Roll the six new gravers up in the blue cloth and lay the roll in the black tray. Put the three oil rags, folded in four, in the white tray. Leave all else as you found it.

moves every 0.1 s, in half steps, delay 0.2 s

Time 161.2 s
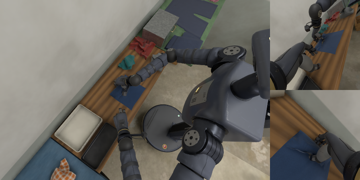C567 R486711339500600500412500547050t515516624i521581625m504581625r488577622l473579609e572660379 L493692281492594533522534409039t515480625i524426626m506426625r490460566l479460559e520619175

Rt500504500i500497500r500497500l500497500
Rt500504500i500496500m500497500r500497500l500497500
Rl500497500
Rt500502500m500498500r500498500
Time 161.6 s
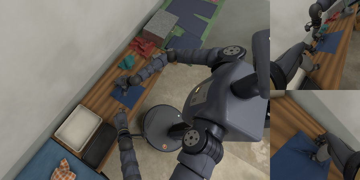C567 R486711339500600500412500547044t515519624i521578625m504577625r488573622l473576609e572660379 L493692281492594533522534409039t515480625i524426626m506426625r490460566l479460559e520619175

Rm500498500r500498500l500498500
Rm500498500r500498500l500498500
Rt500501500r500498500
hold
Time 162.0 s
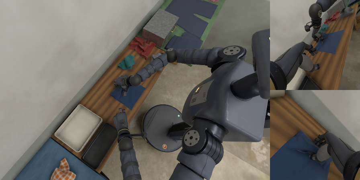C567 R486711339500600500412500547042t515519625i521576625m504575626r488571622l472573609e572660379 L493692281492594533522534409039t515480625i524426626m506426625r490460566l479460559e520619175

Rl500499500
Rr500499500
R507500495m500499500
R516500491
R523500488
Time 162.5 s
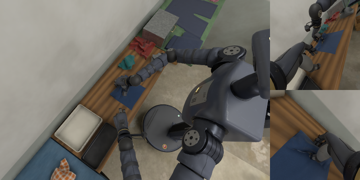C567 R486711339500600500412500547041t515519625i521576625m504575626r488570622l472571609e572660379 L493692281492594533522534409039t515480625i524426626m506426625r490460566l479460559e520619175

R526502485i500498500r500499500l500499500
R524502485m500499500
R519502488
R512502493
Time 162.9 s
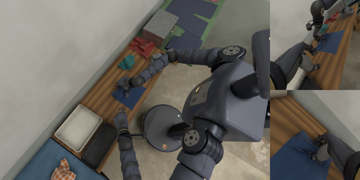C567 R492711336500600500412500547040t515520625i521576625m504574626r488569622l472571609e574662379 L493692281492594533522534409039t515480625i524426626m506426625r490460566l479460559e520619175

hold
hold
hold
hold
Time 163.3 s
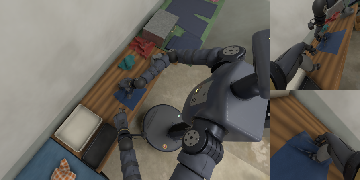C567 R493711335500600500412500547040t515520625i521575625m504574626r488569622l472571609e575663380 L493692281492594533522534409039t515480625i524426626m506426625r490460566l479460559e520619175

hold
hold
hold
R500500500
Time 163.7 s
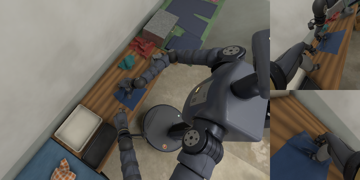C567 R493711335500600500412500547040t515520625i521575625m504574626r488569622l472571609e575663380 L493692281492594533522534409039t515480625i524426626m506426625r490460566l479460559e520619175

hold
Rm500499500
Rr500499500
hold
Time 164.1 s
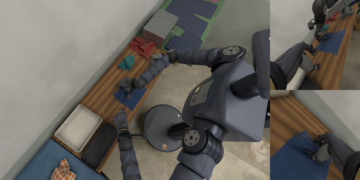C567 R493711335500600500412500547040t515520625i521575625m504574626r488569622l472571609e575663379 L493692281492594533522534409039t515480625i524426626m506426625r490460566l479460559e520619175

hold
hold
Rl500499500
hold
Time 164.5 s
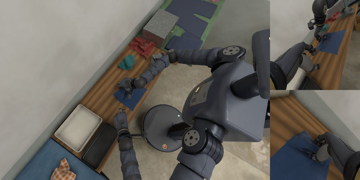C567 R493711335500600500412500547040t515519625i521575625m504573626r488568622l472571609e575663379 L493692281492594533522534409039t515480625i524426626m506426625r490460566l479460559e520619175

hold
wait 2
R507500497
R514500492
R517502488
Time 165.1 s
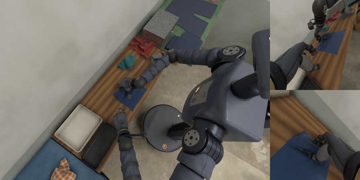C567 R493711335500600500412500547040t515520625i521575625m504573626r488568622l472570609e575663380 L493692281492594533522534409039t515480625i524426626m506426625r490460566l479460559e520619175

R519502488
R518502490e502500504
R514500492
R507500495
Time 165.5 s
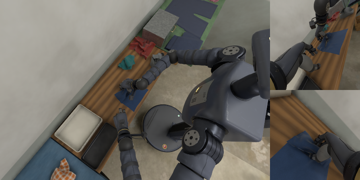C567 R497711333500600500412500547040t515520625i521575625m504573626r488568622l472570609e576664380 L493692281492594533522534409039t515480625i524426626m506426625r490460566l479460559e520619175

hold
hold
hold
hold
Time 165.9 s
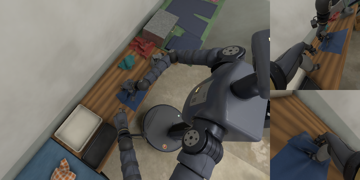C567 R499711332500600500412500547040t515520625i521575625m504573626r488568622l472570609e576664380 L493692281492594533522534409039t515480625i524426626m506426625r490460566l479460559e520619174

hold
hold
R509500496
R516500491
R523502488
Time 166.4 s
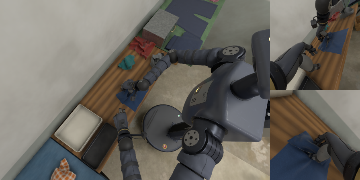C567 R499711332500600500412500547040t515520625i521575625m504573626r488568622l472570609e576664380 L493692281492594533522534409039t515480625i524426626m506426625r490460566l479460559e520619174

R526502485
R528500484
R526500485
R520502487
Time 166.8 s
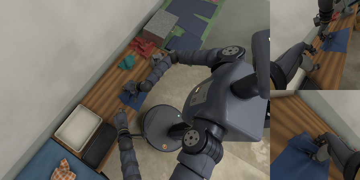C567 R504711329500600500412500547040t515520625i521575625m504573626r488568622l472570609e578666380 L493692281492594533522534409039t515480625i524426626m506426625r490460566l479460559e520619174

R516502491
R508500494
hold
hold
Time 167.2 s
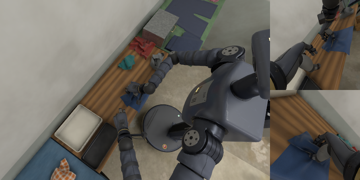C567 R508711326500600500412500547040t515520625i521575625m504573626r488568622l472570609e579667379 L493692281492594533522534409039t515480625i524426626m506426625r490460566l479460559e520619174

hold
hold
hold
hold
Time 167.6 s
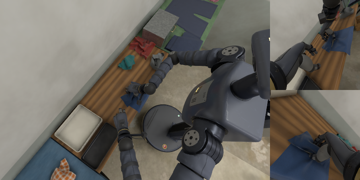C567 R508711326500600500412500547040t515520625i521575625m504573626r488568622l472570609e579667379 L493692281492594533522534409039t515480625i524426626m506426625r490460566l479460559e520619174

R506502498500506500500
R512502493500510500500
R514500492500512500500
R512500493500510500500
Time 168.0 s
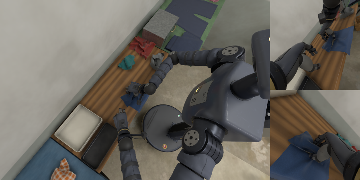C567 R509711326500600500413500550040t515520625i521575625m504573626r488568622l472570609e580668378 L493692281492594533522534409039t515480625i524426626m506426625r490460566l479460559e520619174

R507500495500506500500
hold
hold
hold
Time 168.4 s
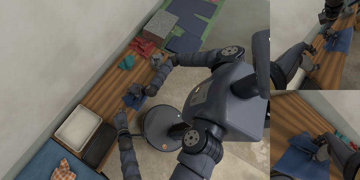C567 R511711324500600500416500555040t515520625i521575625m504573626r488568622l472570609e580669376 L493692281492594533522534409039t515480625i524426626m506426625r490460566l479460559e520619174

hold
hold
hold
hold
